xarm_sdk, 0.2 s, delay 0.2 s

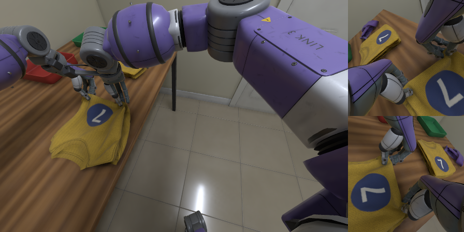R 568 27 60, -32 1 -95, 95 -2 -32, 0, tips 16 46 121, 22 59 126, 5 57 126, -12 50 122. L 651 138 61, -22 23 -95, -65 69 31, 0, tips 22 -44 122, 21 -60 126, 5 -56 125, -13 -50 121. Base. Head -23 53. Camera 178 -29 436, 55 -23 -80, -38 -92 0
right.set_servo_cartesian([568.0, 26.6, 60.1, -161.6, 0.1, 88.6])
right.set_gripper_position(0)
right.move_thumb(16.2, 45.9, 121.1)
right.move_index(21.6, 59.1, 126.1)
right.move_middle(5.3, 57.2, 125.8)
right.move_ring(-12.3, 50.2, 121.8)
left.set_servo_cartesian([651.0, 138.3, 60.9, 161.7, -0.1, -136.7])
left.set_gripper_position(0)
left.move_thumb(21.7, -43.7, 122.0)
left.move_index(21.4, -60.1, 126.1)
left.move_middle(5.0, -55.6, 125.2)
left.move_ring(-12.8, -50.2, 121.5)
base.move(0.0, 0.0, 0.0)
head.move(-22.6, 53.3)

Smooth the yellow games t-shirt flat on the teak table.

right.set_servo_cartesian([583.5, 15.3, 38.3, -157.7, 0.0, 88.4])
right.move_thumb(21.0, 78.6, 100.2)
right.move_index(19.3, 30.3, 112.2)
right.move_middle(4.9, 43.4, 118.4)
right.move_ring(-12.3, 50.6, 121.8)
left.set_servo_cartesian([667.4, 126.1, 38.7, 157.7, 0.0, -136.8])
left.move_thumb(21.3, -78.6, 99.7)
left.move_index(19.1, -31.2, 112.0)
left.move_middle(5.0, -41.9, 117.8)
left.move_ring(-12.8, -50.5, 121.4)
base.move(0.1, 0.0, 0.0)
head.move(-22.6, 53.2)
